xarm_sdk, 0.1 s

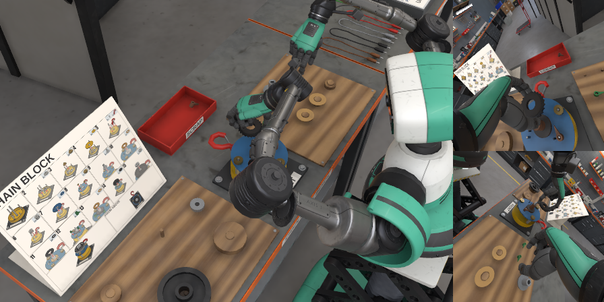R 454 -234 1070, 2 1 -100, 1 100 1, 24, tips 16 20 124, 15 74 126, 6 43 74, -10 40 66, -21 39 60. L 471 54 1060, 2 -2 -100, -95 -31 -1, 59, tips 15 -9 124, 24 -83 125, 6 -83 125, -10 -42 56, -22 -42 51. Base. Camera 23 837 2048, 35 -53 -77, -83 -56 0
right.set_servo_cartesian([454.0, -233.6, 1070.0, 179.5, 1.3, 179.6])
right.set_gripper_position(208)
right.move_thumb(15.6, 19.9, 124.4)
right.move_index(15.4, 73.5, 125.7)
right.move_middle(6.3, 43.3, 74.4)
right.move_ring(-9.8, 40.0, 66.0)
right.move_little(-21.4, 38.8, 59.5)
left.set_servo_cartesian([470.5, 53.8, 1060.3, -179.2, -1.3, -72.0])
left.set_gripper_position(519)
left.move_thumb(15.4, -9.2, 124.4)
left.move_index(23.7, -83.1, 125.5)
left.move_middle(6.4, -82.7, 125.4)
left.move_ring(-10.4, -42.1, 56.4)
left.move_little(-21.9, -41.6, 50.9)
base.move(0.0, 0.0, 0.0)

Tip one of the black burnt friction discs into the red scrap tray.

right.set_servo_cartesian([453.7, -233.6, 1069.4, 179.5, 0.5, 179.9])
right.set_gripper_position(206)
right.move_thumb(15.5, 20.1, 124.4)
right.move_index(14.5, 73.2, 125.9)
right.move_middle(6.3, 43.4, 74.6)
right.move_little(-21.2, 38.8, 59.6)
left.set_servo_cartesian([525.2, 38.9, 1046.9, -178.7, -3.2, -73.0])
left.set_gripper_position(388)
left.move_thumb(16.0, -31.8, 121.6)
left.move_index(22.6, -71.5, 124.6)
left.move_middle(6.3, -71.2, 123.4)
left.move_ring(-10.6, -42.1, 56.6)
left.move_little(-21.4, -41.6, 50.7)
